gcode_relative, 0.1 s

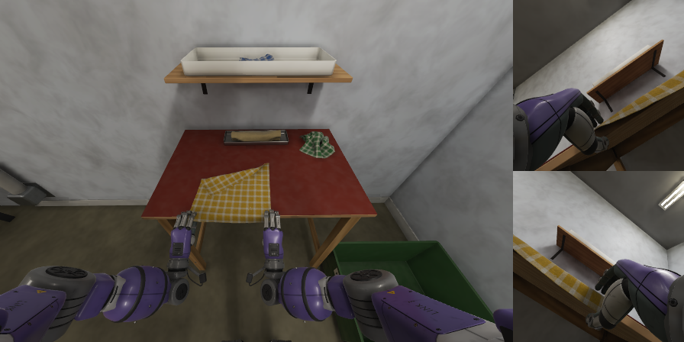R 423 -44 -13, 95 -1 -31, 31 -1 95, 47, tips 15 16 124, 21 78 126, 4 78 125, -12 78 121. L 423 236 -6, 95 -1 -31, -31 0 -95, 26, tips 15 -26 124, 21 -67 125, 4 -67 125, -12 -68 122. Base. Head 0 46. Camera 102 0 582, 70 0 -72, 0 -100 0

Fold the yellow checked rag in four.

T1 G91 G1 X1.4 Y0.0 Z0.9 A0.0 B0.0 C0.0 S46.4
T2 G91 G1 X0.3 Y-0.5 Z-0.3 A0.0 B0.0 C0.0 S25.3
T2 M100 (thumb) 0.1 -3.1 -1.1
T2 M100 (index) 0.0 1.7 -0.2
T2 M100 (middle) 0.0 1.4 0.0
